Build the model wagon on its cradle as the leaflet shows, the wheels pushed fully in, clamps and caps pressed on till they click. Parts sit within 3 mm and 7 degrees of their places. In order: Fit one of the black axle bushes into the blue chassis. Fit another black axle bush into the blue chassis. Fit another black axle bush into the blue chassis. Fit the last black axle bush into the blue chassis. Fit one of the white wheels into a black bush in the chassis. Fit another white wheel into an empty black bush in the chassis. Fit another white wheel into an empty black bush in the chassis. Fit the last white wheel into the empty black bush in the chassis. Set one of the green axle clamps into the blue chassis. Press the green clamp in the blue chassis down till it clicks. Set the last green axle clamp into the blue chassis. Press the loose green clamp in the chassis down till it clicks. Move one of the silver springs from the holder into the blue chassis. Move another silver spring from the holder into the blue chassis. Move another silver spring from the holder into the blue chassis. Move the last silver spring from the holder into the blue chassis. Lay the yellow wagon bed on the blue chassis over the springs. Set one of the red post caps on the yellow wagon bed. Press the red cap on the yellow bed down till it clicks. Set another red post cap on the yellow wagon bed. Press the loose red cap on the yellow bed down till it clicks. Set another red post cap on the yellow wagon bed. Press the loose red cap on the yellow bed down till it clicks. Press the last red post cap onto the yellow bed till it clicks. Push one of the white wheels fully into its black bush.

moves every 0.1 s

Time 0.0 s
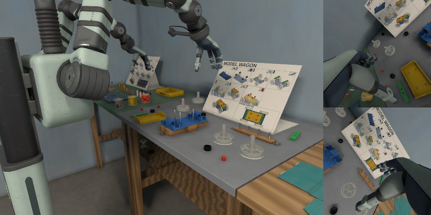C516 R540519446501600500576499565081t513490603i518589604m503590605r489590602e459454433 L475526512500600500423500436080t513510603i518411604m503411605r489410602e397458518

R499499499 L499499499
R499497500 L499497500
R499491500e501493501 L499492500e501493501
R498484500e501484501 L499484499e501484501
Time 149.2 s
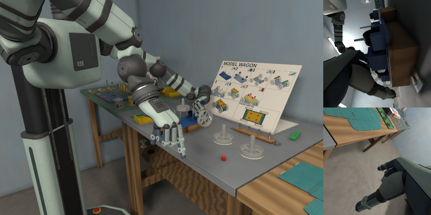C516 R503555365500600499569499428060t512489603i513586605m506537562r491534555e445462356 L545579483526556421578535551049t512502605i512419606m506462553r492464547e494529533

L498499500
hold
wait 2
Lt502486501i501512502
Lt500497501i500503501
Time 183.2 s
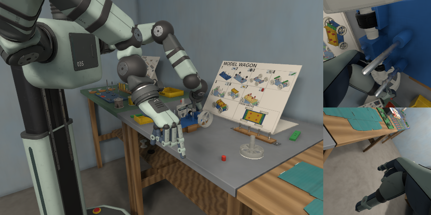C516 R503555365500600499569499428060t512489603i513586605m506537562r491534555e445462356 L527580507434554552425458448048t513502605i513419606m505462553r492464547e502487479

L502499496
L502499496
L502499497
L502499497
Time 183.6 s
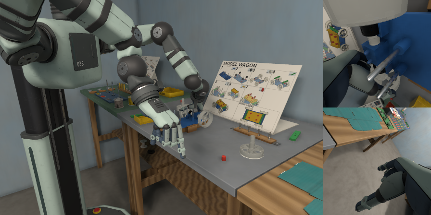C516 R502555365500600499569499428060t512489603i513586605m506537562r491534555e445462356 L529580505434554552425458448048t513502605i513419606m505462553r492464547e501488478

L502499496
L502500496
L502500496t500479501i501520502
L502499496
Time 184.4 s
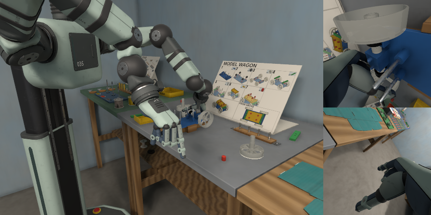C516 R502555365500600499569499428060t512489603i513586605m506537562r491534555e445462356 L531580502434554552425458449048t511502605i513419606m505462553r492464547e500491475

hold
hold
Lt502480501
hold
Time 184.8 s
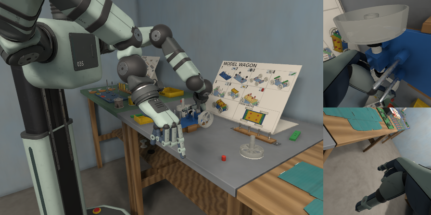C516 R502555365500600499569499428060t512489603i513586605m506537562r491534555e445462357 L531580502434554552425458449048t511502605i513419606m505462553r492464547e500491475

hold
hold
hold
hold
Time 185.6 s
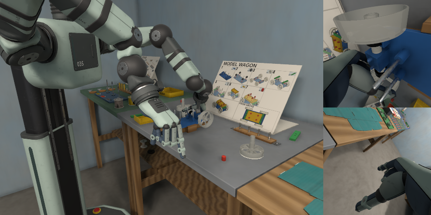C516 R502555365500600499569499428060t512489603i513586605m506537562r491534555e445462357 L531580502434554552425458449048t512502605i513419606m505462553r492464547e500491475

hold
hold
hold
hold
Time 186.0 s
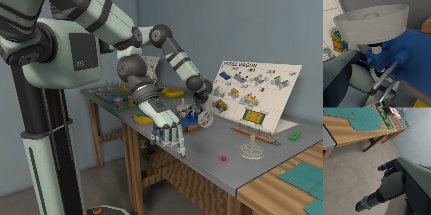C516 R502555365500600499569499428060t512489603i513586605m506537562r491534555e445462357 L531580502434554552425458449048t512502605i513419606m505462553r492464547e500491475

hold
hold
hold
hold
hold
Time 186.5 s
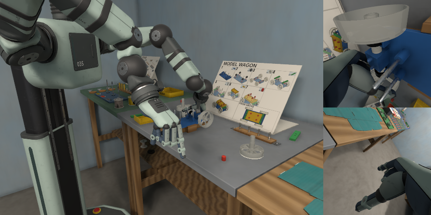C516 R502555365500600499569499428060t512489603i513586605m506537562r491534555e445462357 L531580502434554552425458449048t512502605i513419606m505462553r492464547e500491475

Lt503480501
hold
hold
hold
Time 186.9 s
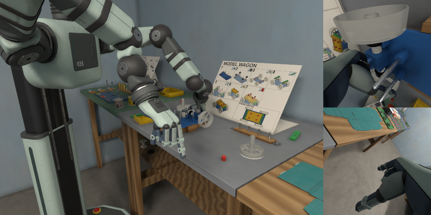C516 R502555365500600499569499428060t512489603i513586605m506537562r491534555e445462357 L531580502434554552425458449048t513502605i513419606m505462553r492464547e500491475

hold
hold
hold
hold
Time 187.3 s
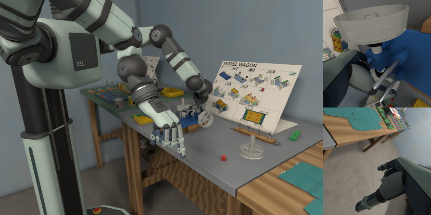C516 R502555365500600499569499428060t512489603i513586605m506537562r491534555e445462356 L531580502434554552425458449048t513502605i513419606m505462553r492464547e500491475

hold
hold
hold
hold
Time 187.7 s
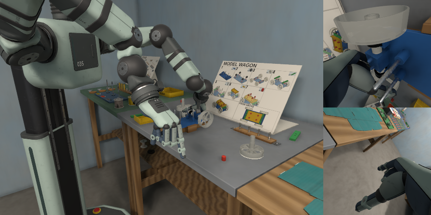C516 R503555365500600499569499428060t512489603i513586605m506537562r491534555e445462356 L531580502434554552425458449047t514501605i513419606m505462553r492464547e500491475

hold
hold
hold
hold
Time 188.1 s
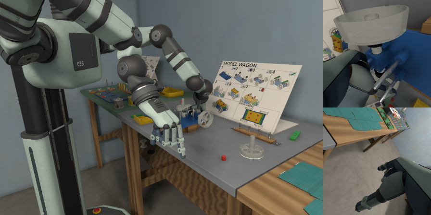C516 R502555365500600499569499428060t512489603i513586605m506537562r491534555e445462356 L531580502434554552425458449047t514501605i513419606m505462553r492464547e500491475

hold
hold
Lt500480500
hold
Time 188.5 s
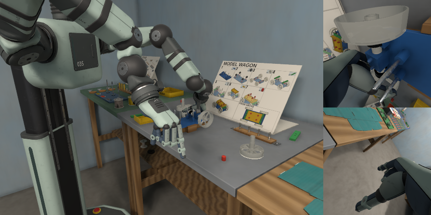C516 R502555365500600499569499428060t512489603i513586605m506537562r491534555e445462356 L531580502434554552425458449048t514501605i513419606m505462553r492464547e500491475

hold
hold
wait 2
Lt499479501
hold
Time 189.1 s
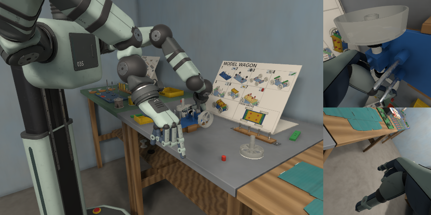C516 R502555365500600499569499428060t512489603i513586605m506537562r491534555e445462356 L531580502434554552425458449048t514502605i513419606m505462553r492464547e500491475

hold
hold
hold
hold
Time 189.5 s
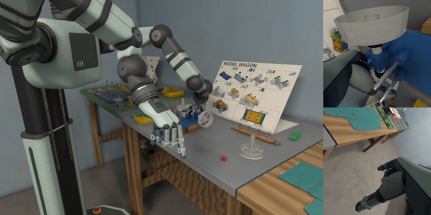C516 R503555365500600499569499428060t512489603i513586605m506537562r491534555e445462356 L531580502434554552425458449048t513502605i513419606m505462553r492464547e500491475

hold
hold
hold
hold
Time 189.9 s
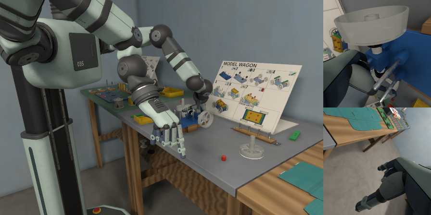C516 R503555365500600499569499428060t512489603i513586605m506537562r491534555e445462356 L531580502434554552425458449048t513502605i513419606m505462553r492464547e500491475

hold
hold
hold
hold
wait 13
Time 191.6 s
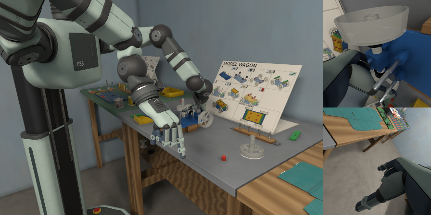C516 R503555365500600499569499428060t512489603i513586605m506537562r491534555e445462356 L531580502434554552425458449048t513502605i513419606m505462553r492464547e500491475

hold
hold
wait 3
Lt499479500
hold
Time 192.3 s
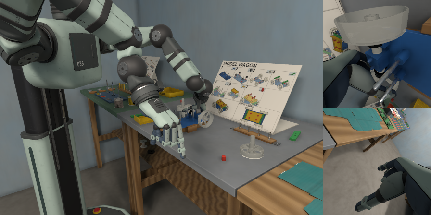C516 R503555365500600499569499428060t512489603i513586605m506537562r491534555e445462356 L531580502434554552425458449048t513502605i513419606m505462553r492464547e500491475

hold
hold
hold
hold
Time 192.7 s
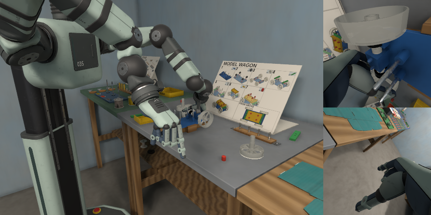C516 R503555365500600499569499428060t512489603i513586605m506537562r491534555e445462356 L531580502434554552425458449048t512502605i513419606m505462553r492464547e500491475

hold
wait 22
Lt501479501
hold
hold
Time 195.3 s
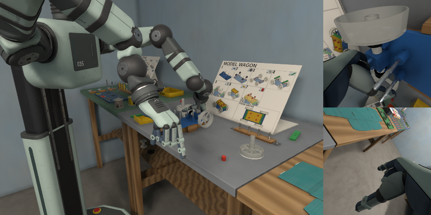C516 R503555365500600499569499428060t512489603i513586605m506537562r491534555e445462356 L531580502434554552425458449048t513502605i513419606m505462553r492464547e500491475

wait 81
Lt501481501i500517502
Lt501492501i500508501
Lt500501500i500501500
Li501500500
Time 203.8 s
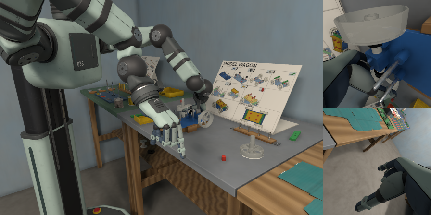C516 R502555365500600499569499428060t512489603i513586605m506537562r491534555e445462356 L531580502434554552425458449050t513503605i513418606m505462553r492464547e500491475

Li500499500
Lt499501500i500499500
Lt500502500i500499500
Lt500504500i500499500
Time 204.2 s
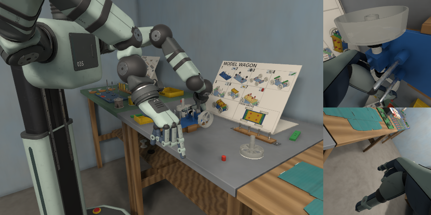C516 R502555365500600499569499428060t512489603i513586605m506537562r491534555e445462356 L531580502434554552425458449053t513505605i513416606m505462553r492464547e500491475

hold
hold
hold
hold
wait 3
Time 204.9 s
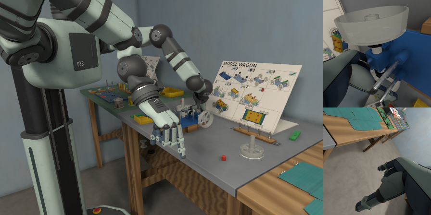C516 R502555365500600499569499428060t512489603i513586605m506537562r491534555e445462356 L531580502434554552425458449055t513507604i513416606m505462553r492464547e500491475

L501493503
L504485505
L507480507
L507478507t500503499i500497499m500501504r500501504
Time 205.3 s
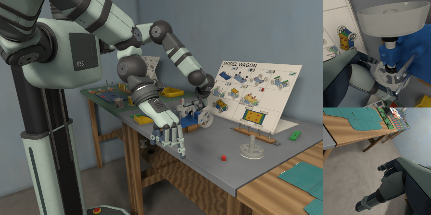C516 R502555365500600499569499428060t512489603i513586605m506537562r491534555e445462356 L534573503434554552425458449055t513507604i513416606m505462553r492464547e500487476

L507481503498498497500i500496499m500500505
L507486497495497492500m500500505r500501504
L508489493492496489500i500496499m500500505r500501505
L509490490489495487500m500500504
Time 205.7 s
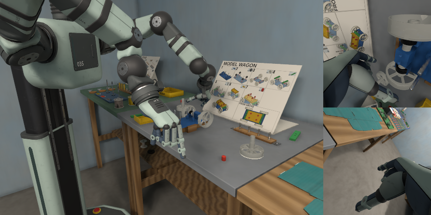C516 R502555365500600499569499428060t512489603i513586605m506537562r491534555e445462356 L538568501439567543422462449060t513510603i513412604m505463559r492466552e500479480

L510491490489495486500m500501504r500501504
L510492490489495486500
L510493490489495486500
L510493490489495486500
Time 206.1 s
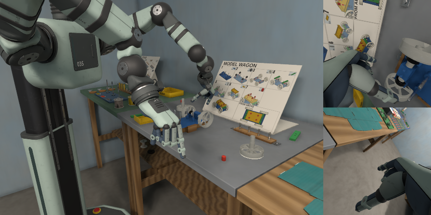C516 R502555365500600499569499428060t512489603i513586605m506537562r491534555e445462356 L543565495453584526419470449059t513510603i513412604m505464562r492466555e501469489

L510494490489495486500
L509494489488495486500
L509494489488495486500
L509494490489495486500e500495520
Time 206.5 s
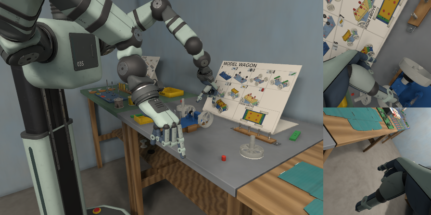C516 R502555365500600499569499428060t512489603i513586605m506537562r491534555e445462356 L548563489470595507418478448059t513510603i513412604m505464562r492466555e501463498

L510495490489495486500
L510495490489496486500
L509496490489496486500
L509496489489495486500
